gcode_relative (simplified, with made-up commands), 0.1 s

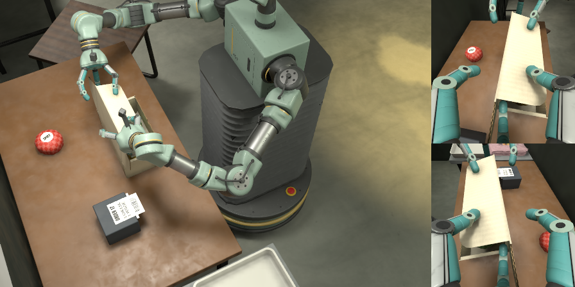R 591 -90 207, 16 78 -60, 83 -43 -34, 90, tips 0 -53 147, 46 26 147, -46 27 147. L 591 88 208, 17 -78 -60, -83 -44 33, 90, tips 0 53 147, 45 -27 147, -46 -27 146. Base. Camera 739 1068 1553, -25 -50 -83, -89 45 0

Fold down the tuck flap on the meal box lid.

T1 G91 G1 X0.8 Y-5.8 Z2.7 A-1.5 B0.9 C-1.0 S87.9
T2 G91 G1 X0.5 Y6.7 Z2.7 A2.1 B1.2 C1.0 S88.4
